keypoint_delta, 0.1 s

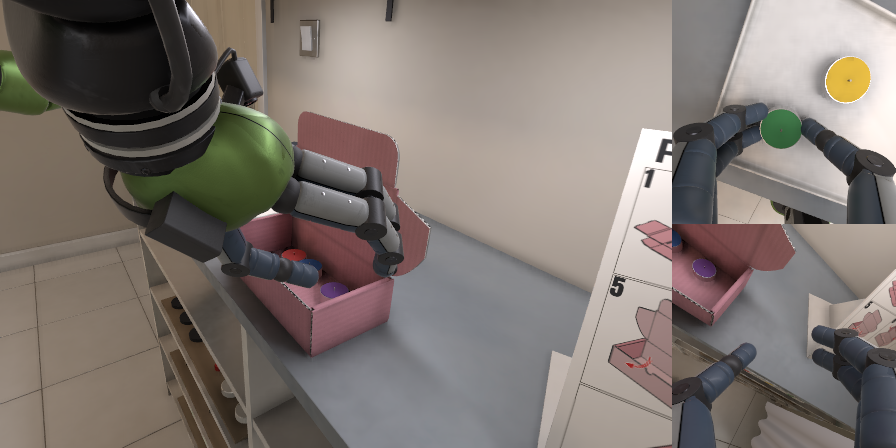R 9 139 239, 63 66 40, 78 -55 -30, 50, tips 0 -34 145, 12 33 147, -12 33 146. L -303 290 829, 12 98 18, 83 0 -56, 30, tips 0 23 145, 12 -22 147, -12 -26 146. Base. Camera 313, 2 42 91, 100 -5 0

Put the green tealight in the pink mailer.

R500500500497503502504498499t500500500i500500500m500500500 L500499499490500508514500491t500492498i500507498m500506499 B500500500
